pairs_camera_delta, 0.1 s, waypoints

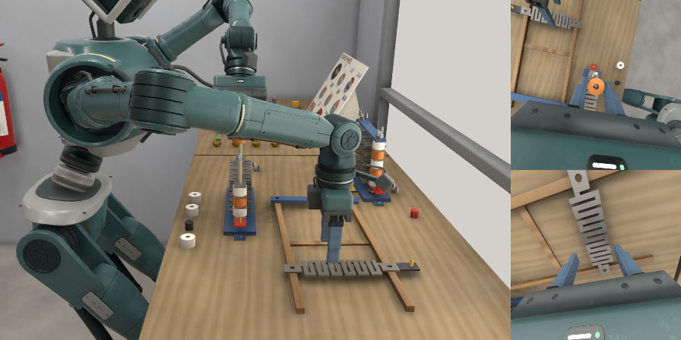R 135 137 903, -1 94 34, 1 34 -94, 66. L -33 -77 1050, 0 98 -18, -100 -1 -3, 29. Base. Camera 490, 1 -94 -34

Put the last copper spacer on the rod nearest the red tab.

R: position x=+1 y=+6 z=-3 rotation rx=-0.4 ry=-1.3 rz=-0.6 | L: position x=+0 y=-1 z=+0 grip=-29 | base forward=+0 left=+0 turn_left=+0.0
